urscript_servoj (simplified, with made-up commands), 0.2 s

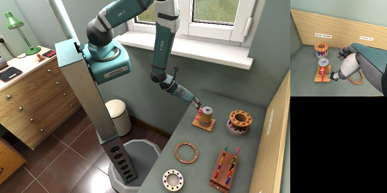R joints 48 55 139 -60 44, 357 -283 216, 50 7 -86, 14 -99 0, 60, tips 15 9 124, 21 84 125, 4 84 125. Torso joints 980. Base. Camera -44 -743 850, 23 69 -69, 89 -44 -13
servoj([0.8439, 0.9525, 2.4304, -1.0494, 0.7674])
rq_move(94)
set_thumb([0.015, 0.009, 0.124])
set_index([0.021, 0.084, 0.125])
set_middle([0.004, 0.084, 0.125])
set_torso([0.980])
set_base([0.000, 0.000, 0.0000])

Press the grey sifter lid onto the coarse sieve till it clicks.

halt
